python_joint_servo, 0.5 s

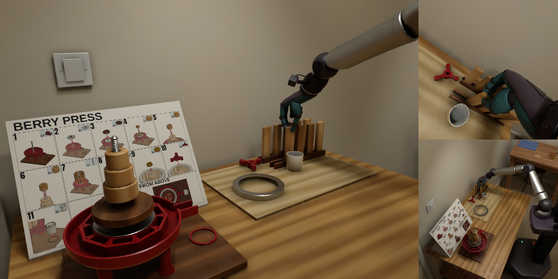R joints 60 63 43 66 -42 29 1, 636 -386 141, 0 0 -100, 95 -31 0, 7, tips 16 35 124, 23 57 125, 6 56 125, -9 40 61, -20 39 55. Torso joints 694. Base. Camera 187 526 402, 64 -71 -29, -75 -66 -3
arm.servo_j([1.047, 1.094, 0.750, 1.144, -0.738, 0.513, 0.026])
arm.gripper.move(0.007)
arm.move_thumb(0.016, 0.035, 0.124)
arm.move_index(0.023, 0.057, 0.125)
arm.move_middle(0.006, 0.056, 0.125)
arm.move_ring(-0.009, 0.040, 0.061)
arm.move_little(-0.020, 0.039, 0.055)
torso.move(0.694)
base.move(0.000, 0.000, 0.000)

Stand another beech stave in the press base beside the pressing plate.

arm.servo_j([1.041, 0.928, 0.819, 1.219, -0.717, 0.614, 0.090])
arm.gripper.move(0.000)
arm.move_thumb(0.017, 0.051, 0.118)
arm.move_index(0.021, 0.048, 0.121)
arm.move_middle(0.006, 0.047, 0.121)
arm.move_ring(-0.010, 0.041, 0.056)
arm.move_little(-0.021, 0.040, 0.052)
